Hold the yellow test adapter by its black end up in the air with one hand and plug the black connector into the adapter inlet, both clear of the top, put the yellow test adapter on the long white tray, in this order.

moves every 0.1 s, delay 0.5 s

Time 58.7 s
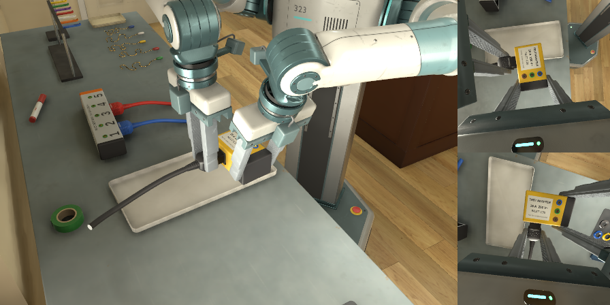C539 R491624397503600502556500417033e460552476 L513626394482594529584499554065e606564403

hold
hold
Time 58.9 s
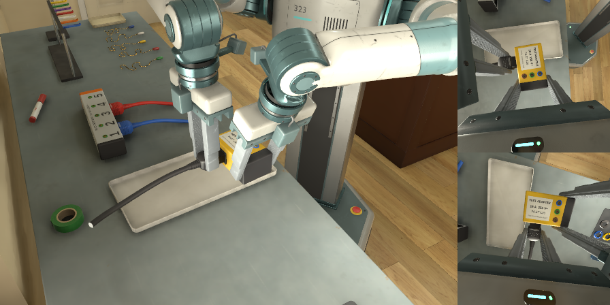C539 R492624397503600503555501416033e460551476 L513626395482594530584499554065e606564403

hold
R507499504501499498500
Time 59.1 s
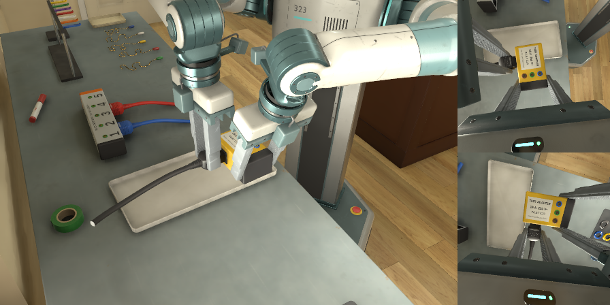C539 R492624398503600502554500416033e460551477 L513626395483594530585498553065e605564403

R509499504501495498500
R510499505501496498500
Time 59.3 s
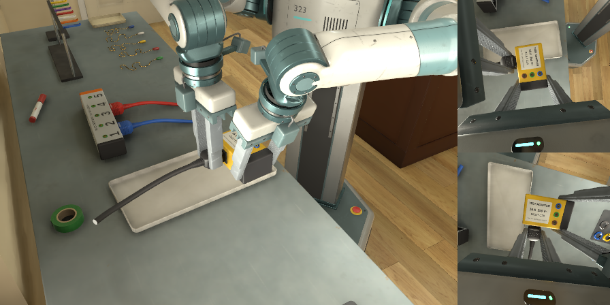C539 R493625399503600503554500416033e460550477 L513626395483594530585498553065e605564403

R509499506502505498500
R508499507502509497500
R509499505502503497500
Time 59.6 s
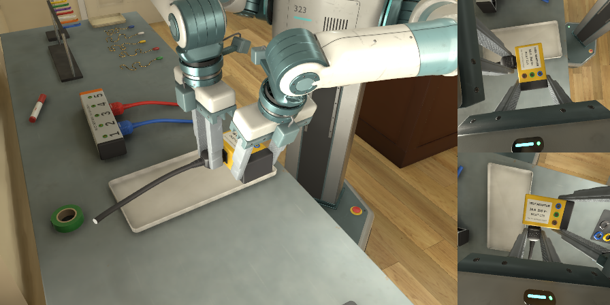C539 R493625399504600503553500415033e460550477 L513626395483594530585498553065e605564403

R510499504501497497500
R510499505501503497500
